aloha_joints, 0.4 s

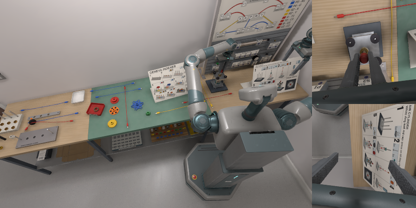R joints 141 65 -112 99 -65 111 -56, 487 -465 345, 0 0 -100, 100 1 0, 128. L joints 106 6 -93 76 -74 93 -101, 633 -56 199, 0 0 -100, -16 99 0, 21. Torso joints 600. Base. Camera -381 449 1192, 58 6 -82, -1 -100 -8
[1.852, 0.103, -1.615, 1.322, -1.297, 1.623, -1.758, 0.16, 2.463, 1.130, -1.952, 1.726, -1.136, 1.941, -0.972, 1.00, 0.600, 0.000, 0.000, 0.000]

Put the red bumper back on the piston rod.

[1.848, 0.102, -1.618, 1.321, -1.300, 1.621, -1.758, 0.34, 2.463, 1.131, -1.952, 1.726, -1.137, 1.940, -0.972, 1.00, 0.600, 0.000, 0.000, 0.000]
